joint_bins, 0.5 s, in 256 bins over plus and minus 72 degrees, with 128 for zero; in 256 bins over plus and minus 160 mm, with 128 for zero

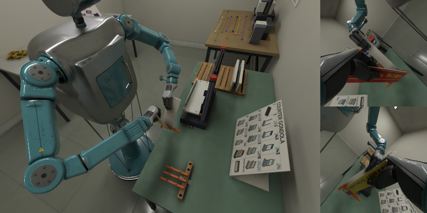R joints 46 47 -74 116 -89 28 132, 341 -20 1000, 11 45 -89, 2 89 45, 0, tips 16 37 124, 24 52 125, 7 51 125. L joints 33 54 -60 117 -101 35 131, 357 102 959, 23 -26 -94, -5 96 -28, 0, tips 15 -38 125, 24 -52 126, 7 -54 125. Torso joints 424. Base. Camera 580 -427 1600, -32 59 -74, 91 42 -5

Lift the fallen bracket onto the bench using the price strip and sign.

128 128 128 128 128 128 128 0 128 128 128 128 128 128 128 128 128 128 128 128 128 128 128 128 0 128 128 128 128 128 128 128 128 128 128 142 128 128
